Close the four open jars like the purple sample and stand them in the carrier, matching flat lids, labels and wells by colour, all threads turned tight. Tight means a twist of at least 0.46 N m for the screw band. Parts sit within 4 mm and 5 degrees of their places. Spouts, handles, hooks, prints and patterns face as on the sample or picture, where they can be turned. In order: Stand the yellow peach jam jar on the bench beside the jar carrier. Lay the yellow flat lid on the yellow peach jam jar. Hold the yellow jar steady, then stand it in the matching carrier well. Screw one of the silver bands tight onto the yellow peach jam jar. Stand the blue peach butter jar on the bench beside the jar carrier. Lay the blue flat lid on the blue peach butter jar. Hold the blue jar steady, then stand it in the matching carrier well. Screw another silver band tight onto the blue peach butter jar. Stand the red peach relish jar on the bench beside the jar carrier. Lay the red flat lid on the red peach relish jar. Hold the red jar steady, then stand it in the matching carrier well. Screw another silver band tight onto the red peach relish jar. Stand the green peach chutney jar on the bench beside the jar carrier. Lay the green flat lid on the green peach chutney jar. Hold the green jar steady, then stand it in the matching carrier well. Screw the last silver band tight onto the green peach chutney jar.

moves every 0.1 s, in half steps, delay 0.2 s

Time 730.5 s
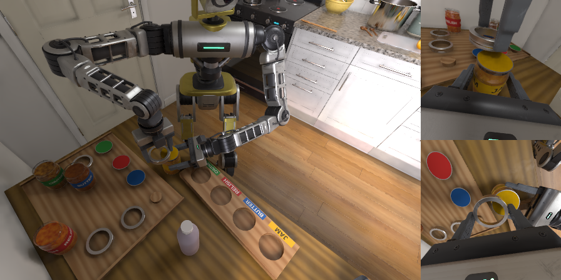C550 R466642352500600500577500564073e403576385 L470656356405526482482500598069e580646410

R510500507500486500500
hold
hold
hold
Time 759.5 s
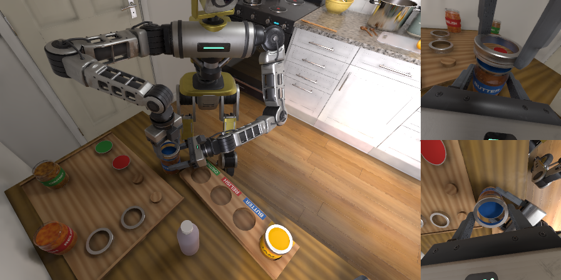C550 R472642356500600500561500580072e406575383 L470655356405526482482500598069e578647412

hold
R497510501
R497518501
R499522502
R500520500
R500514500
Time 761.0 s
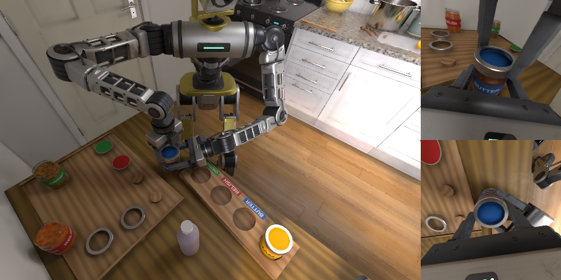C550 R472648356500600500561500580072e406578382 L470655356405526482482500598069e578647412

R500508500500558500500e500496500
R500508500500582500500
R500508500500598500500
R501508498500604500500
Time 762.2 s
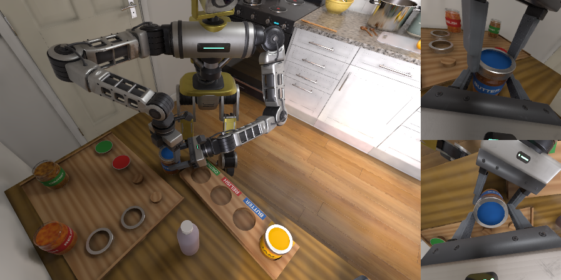C550 R472648356500600500567500426072e406578382 L470655356405526482482500598069e578647411

R498504499500608500500
R498504499500608500500e500498500
R498504499500608500500
R497504501500608500500
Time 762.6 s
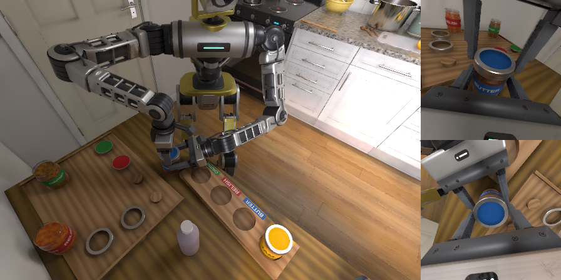C550 R472648356500600500495500400072e406578382 L470655356405526482482500598069e578647412

R497504501500608500500
R499504502500608500500e503498499
R499504502500606500500
R499502502500606500500
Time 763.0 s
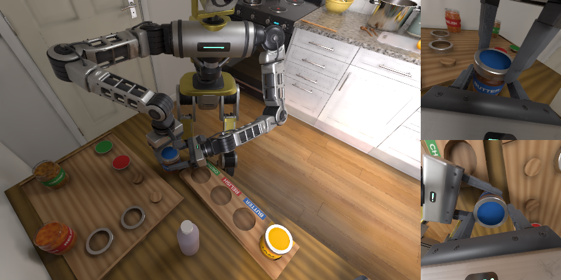C550 R472649356500600500426500433072e406578382 L470655356405526482482500598069e578647412

R499502502500608500500
R499502502500606500500e503498499
R500502500500594500500
R500502500500582500500
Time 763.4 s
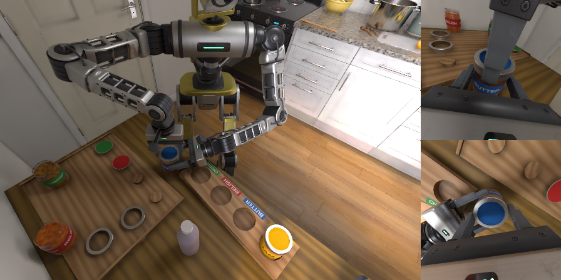C550 R472649356500600500400500505072e406578382 L470655356405526482482500598069e578647412

R500502500500568500500
R502502501500554500500
R502500501500542500500
R500500500500536500500
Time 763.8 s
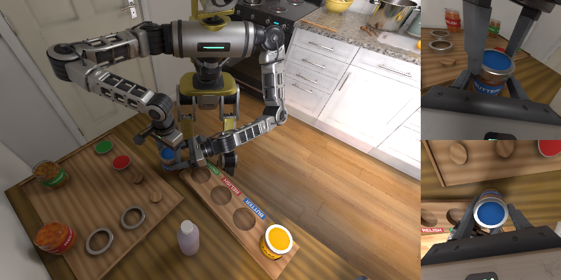C550 R472649356500600500422500562072e406578382 L470655356405526482482500598069e578647412

R503500499501526498500
hold
hold
hold
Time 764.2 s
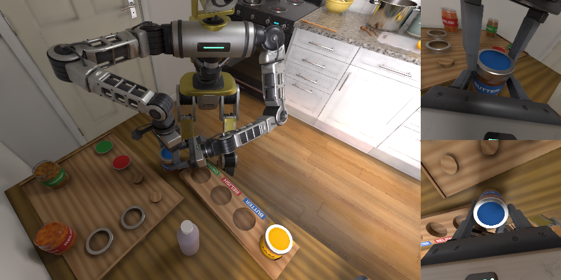C550 R472649357500600500436500577073e406578382 L470655357405526485485500599069e578647411

R501500498498506499525
hold
R500500500500504500500
hold
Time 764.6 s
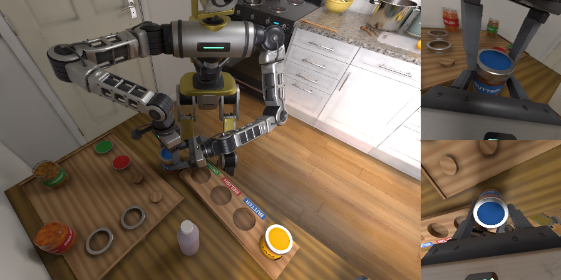C550 R472649356500600500438500578085e406578382 L470655356405526484484500599069e578647411

hold
hold
R500486500 L500488500
R496468498 L501472498
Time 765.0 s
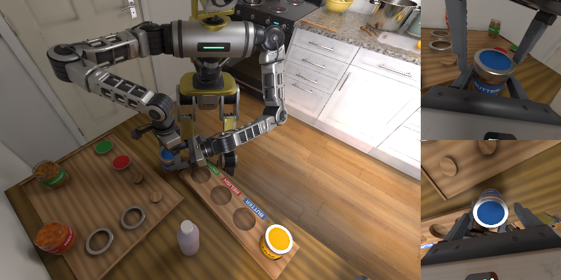C550 R472649356500600500439500579098e406578382 L470655356405526482482500598069e578647412

R480452481495496502500e489472513 L508444493500498500500
R461450465491490505500 L521426484500496500500
R442468447488486505500 L545432467500490500500
R428492433486484506500 L566452448501484498500
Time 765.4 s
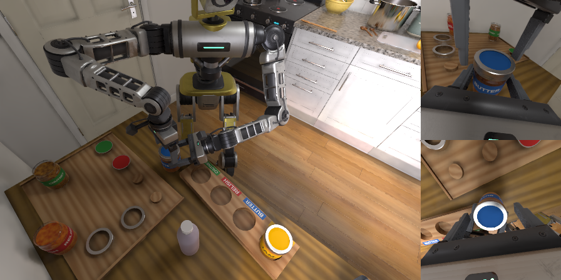C550 R469641354499600497437501578098e405575383 L471648355405527481481500598069e579645410

R423504426485482508500 L577468438502482496500
R423504426484482510500 L580474437501482498500
R422502428484482510500 L585482437499480497500
R422502428484482510500 L586488435499480497500
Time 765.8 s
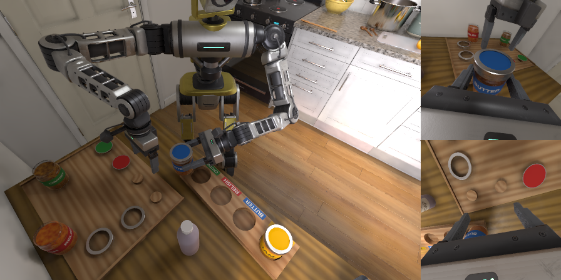C550 R454639340495599487428505569098e399574389 L485638344409529471470499595069e587641407

R422504428483482512500 L584494434500480500500
R424504427483482512500e490502511 L584500434499480502500
R424502429483484512500e495500506 L586506435499480502500
R422500428483484512500 L585510437497480501500
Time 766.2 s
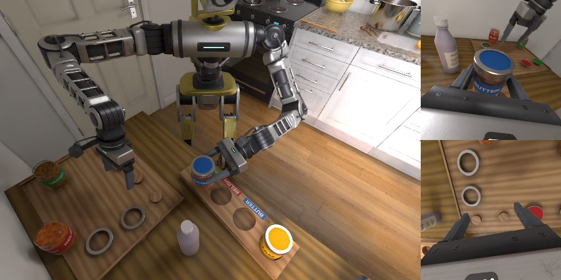C550 R437640324490596475419507558098e396576392 L503637330414530458456500590069e594637407

R424502429485484513500 L583516436497480501500
R424502429487484513500 L582522438498480504500
R425500430487484513500 L578526442498482504500
R430500434487484513500 L569526450496484503500
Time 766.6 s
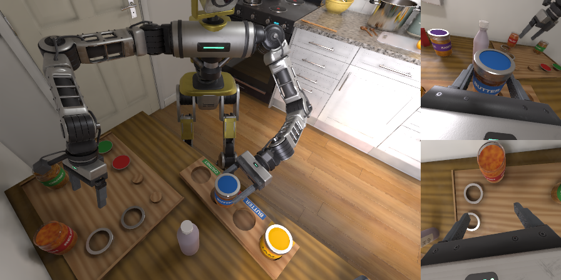C550 R420641309485592463412505547098e395577393 L521640316421529446444500583069e598635408

R447500449488488510500 L549518464496488503500
R467500468492492507500 L529512478498492504500
R486498484 L512504490
L504500497
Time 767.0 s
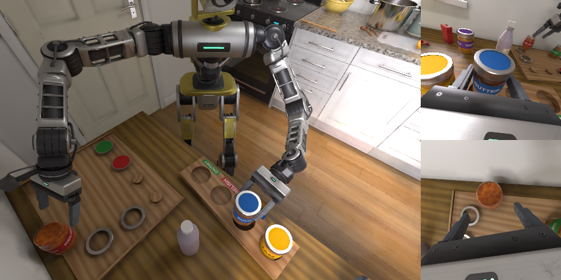C550 R406641297482587455408500538098e397580391 L534645306426526438435500576069e598636408

hold
hold
hold
R500500500
hold
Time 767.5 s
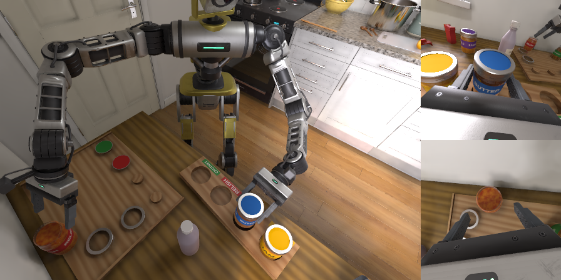C550 R405641296481586453407500537098e397580390 L535645305427526437435500576069e597636408

L499496502
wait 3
R499508497 L499506502
R496518489 L499516502
R494536481 L500526500
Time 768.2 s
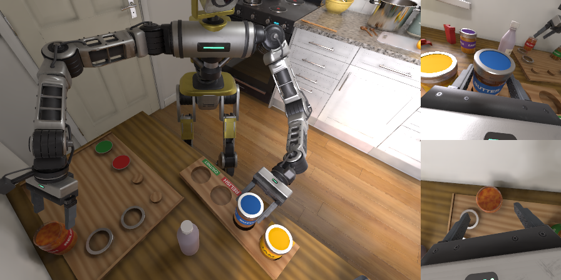C550 R405641295481586453407500537098e397580390 L535645305427526437435500576069e598636408

R491548473 L500528500
R489558468 L500526500
R489554468 L500520500
R491542478 L500512500
